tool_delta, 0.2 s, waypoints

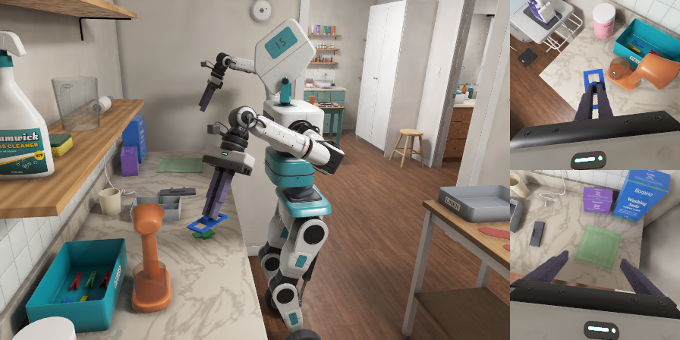R -265 338 1868, -44 90 -9, -19 0 98, 128. L -104 419 827, -29 85 -44, -83 0 56, 11. Base. Camera 666, 1 34 94, 100 -2 0

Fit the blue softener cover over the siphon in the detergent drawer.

R500500500500500500500 L498542459495499508489 B500500500
